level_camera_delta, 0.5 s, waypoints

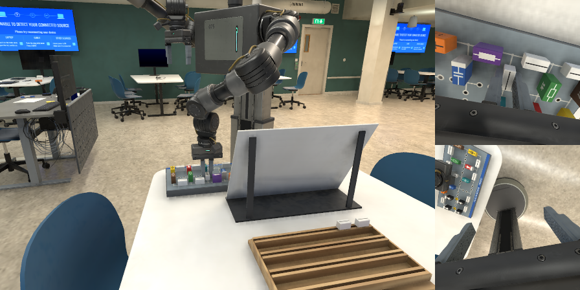R -163 24 1164, 0 100 0, -75 0 66, 110. L -40 433 922, 0 100 0, -98 0 -20, 16. Base. Camera 479, 0 32 95, 100 0 0

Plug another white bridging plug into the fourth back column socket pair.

R500500500 L500512500500501500484 B500500500
